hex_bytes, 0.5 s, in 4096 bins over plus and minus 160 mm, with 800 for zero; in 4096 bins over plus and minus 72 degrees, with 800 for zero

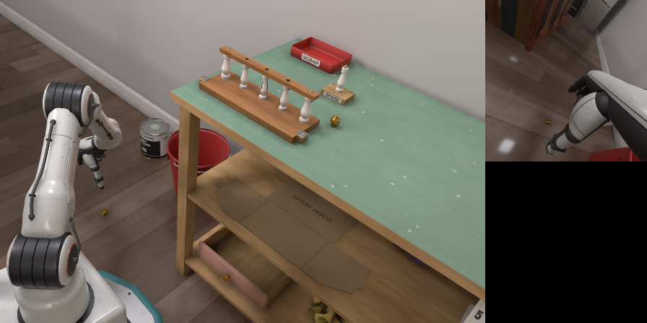R -454 1152 1245, 0 100 -1, -67 0 74, 99, tips 21 -15 175, 21 149 176, 9 62 105, -14 57 94, -30 55 85. Camera 1462, 7 64 77, 99 -11 0

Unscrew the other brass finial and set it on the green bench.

7BF8379048417B07D97658058E8813801719816800800800800800800800800800
